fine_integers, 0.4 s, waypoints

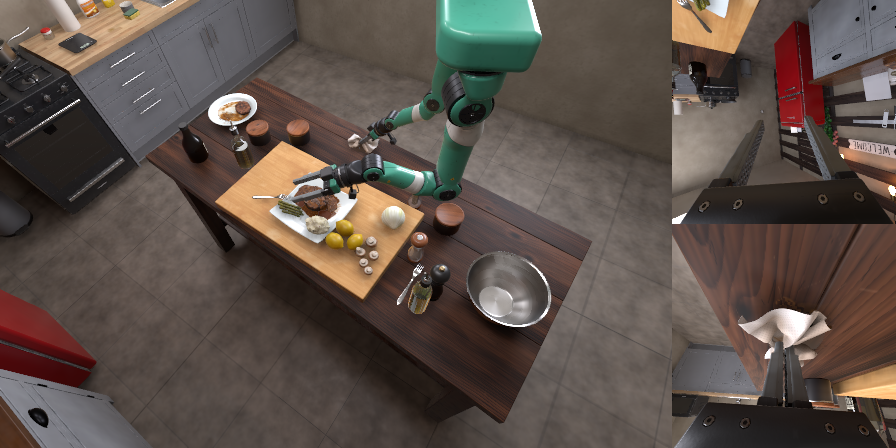R 300 -339 919, 56 -27 -78, 43 90 0, 2. L 433 276 1284, 93 16 -34, -17 98 0, 58. Base. Camera 158 923 2119, 14 -54 -83, -99 -16 -6
30005,-33918,91929,5498,24199,-1902,211,43271,27566,128361,-1673,19144,1153,5850,0,0,0

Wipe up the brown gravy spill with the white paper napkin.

32235,-30815,91918,5503,24214,-1862,0,43294,27589,128382,-1671,19140,1156,5850,-1,19,1
